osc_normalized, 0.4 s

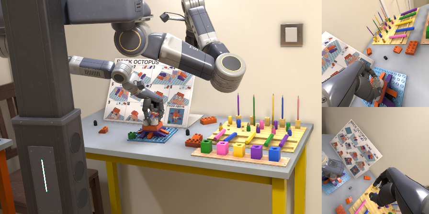R 398 -319 312, 0 0 -100, 99 17 0, 9, tips 15 30 124, 15 64 126, 6 43 74, -10 40 66, -22 40 59. L 412 -148 75, 0 0 -100, -70 72 0, 15, tips 15 -25 124, 15 -66 125, 6 -45 63, -10 -43 56, -22 -41 51. Base. Camera -1179 -675 600, 92 29 -27, 28 -96 -7

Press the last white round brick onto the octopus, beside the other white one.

[0.000, 0.000, 0.000, 0.000, 0.000, 0.000, 0.83, 0.000, 0.000, 0.000, 0.000, 0.000, 0.000, 0.000, 0.000, 0.000, 0.000, 0.000, 0.000, 0.000, 0.000, 0.000, 0.015, 0.006, 0.000, 0.002, 0.001, 0.058, 1.00, 0.000, 0.000, 0.000, 0.000, 0.000, 0.000, 0.000, 0.000, 0.000, 0.000, 0.000, 0.000, 0.000, 0.000, 0.000, 0.000, 0.000, 0.000]
